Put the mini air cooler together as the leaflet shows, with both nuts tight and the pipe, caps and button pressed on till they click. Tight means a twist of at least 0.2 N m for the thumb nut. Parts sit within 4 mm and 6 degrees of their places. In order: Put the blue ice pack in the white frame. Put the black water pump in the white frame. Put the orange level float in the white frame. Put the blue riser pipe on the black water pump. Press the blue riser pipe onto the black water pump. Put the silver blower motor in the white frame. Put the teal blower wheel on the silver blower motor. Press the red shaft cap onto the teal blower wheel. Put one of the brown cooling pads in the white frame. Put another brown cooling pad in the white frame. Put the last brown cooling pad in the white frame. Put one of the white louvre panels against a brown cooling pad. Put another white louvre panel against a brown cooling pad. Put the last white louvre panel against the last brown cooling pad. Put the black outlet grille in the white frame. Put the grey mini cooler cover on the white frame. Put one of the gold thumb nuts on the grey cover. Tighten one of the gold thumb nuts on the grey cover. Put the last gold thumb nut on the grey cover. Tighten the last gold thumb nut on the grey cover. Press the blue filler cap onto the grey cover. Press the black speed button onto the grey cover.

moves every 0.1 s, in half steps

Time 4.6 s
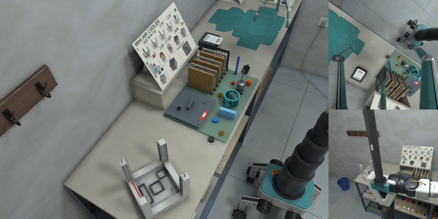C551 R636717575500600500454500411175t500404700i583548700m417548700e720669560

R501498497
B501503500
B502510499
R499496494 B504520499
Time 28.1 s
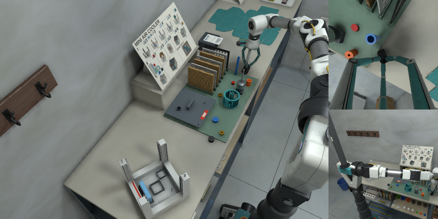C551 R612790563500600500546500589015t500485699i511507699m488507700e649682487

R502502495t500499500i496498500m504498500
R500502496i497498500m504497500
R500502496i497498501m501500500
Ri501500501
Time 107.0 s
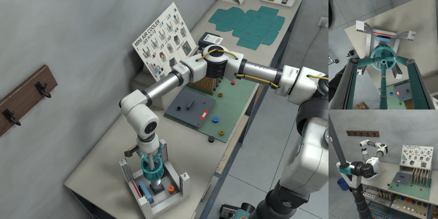C551 R474741376498600503485496599012t500488698i511507699m490507699e538668437

R503568496
R501578497
R503586496
R501580497
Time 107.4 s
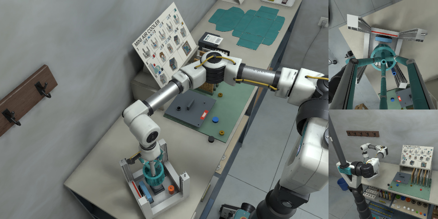C551 R474756376498600503485496599012t500488698i511507699m490507699e538675437

R503566496
R501546497
R501526497
Rt500509497i481491492m518493493
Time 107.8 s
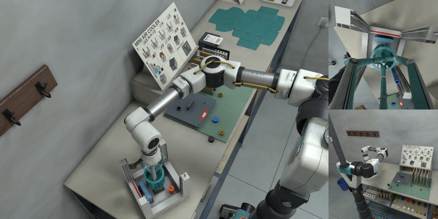C551 R474763376498600503485496599012t500488698i511507699m490507699e538680436

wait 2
R501498497t500505499i490495497m509496497
Rt500501500i500499500m500500501
Rt500499500i501500500m499501500
Rt500499500i501501500m499501500
R501498497t500498499i501501499m499501499
Rt500497500i502501500m498501500
Rt500496500i503502500m497502500
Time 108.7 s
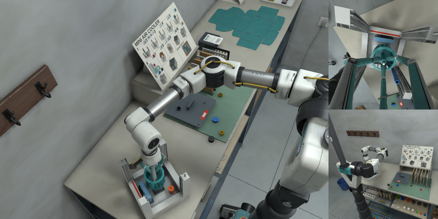C551 R474764376498600503485496599018t500485698i514508699m487508699e538680436

R503494496m496502500
R504474498t500492501i507504500m492504500
R504450500500502500500t500488501i510505500m489505500
R511422512500508500500
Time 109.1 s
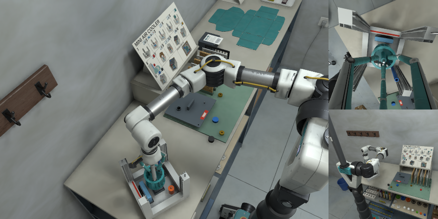C551 R474762376498600503485496599032t500478699i520512700m481512699e538678437

R523408529500516500500
R539420554500528500500
R556442577500538500500
R568474595500546500500
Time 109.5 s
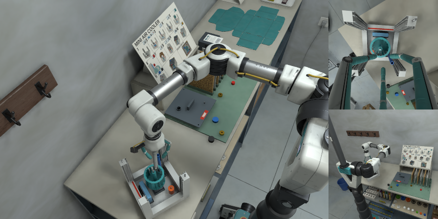C551 R480747384498600503499497600046t500471700i526515700m474515699e543671446

R577494606498552501500
R584510616498558501500
R589516624497562499500
R591518628497562499500e613508602
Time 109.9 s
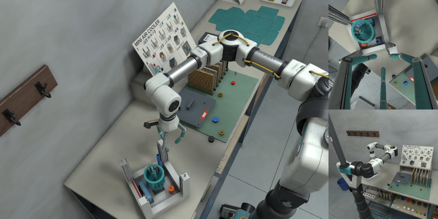C551 R493747404497600503531498595046t500471700i526515700m474515699e559671464

R592518630499564498500e621504595
R594516629500564500500
R594516629500564500500
R594516629500564500500
